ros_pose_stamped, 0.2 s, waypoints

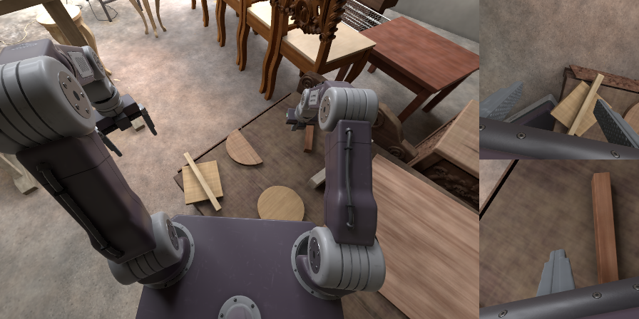R 612 -205 453, 34 -1 -94, -2 -100 0, 0. L 374 350 639, 0 0 -100, 71 -70 0, 110. Camera 10 4 1165, 51 3 -86, 5 -100 0
right_pose: {position: {x: 0.6123, y: -0.2047, z: 0.4534}, orientation: {x: 0.985, y: -0.008, z: 0.175, w: 0.001}}
right_gripper: {position: 0.0000}
left_pose: {position: {x: 0.3740, y: 0.3503, z: 0.6388}, orientation: {x: -0.923, y: -0.384, z: 0.000, w: 0.001}}
left_gripper: {position: 0.1100}

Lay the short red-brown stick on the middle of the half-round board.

right_pose: {position: {x: 0.6129, y: -0.2054, z: 0.4536}, orientation: {x: 0.985, y: -0.008, z: 0.174, w: 0.002}}
right_gripper: {position: 0.0400}
left_pose: {position: {x: 0.3738, y: 0.3505, z: 0.6389}, orientation: {x: -0.923, y: -0.384, z: 0.000, w: 0.000}}
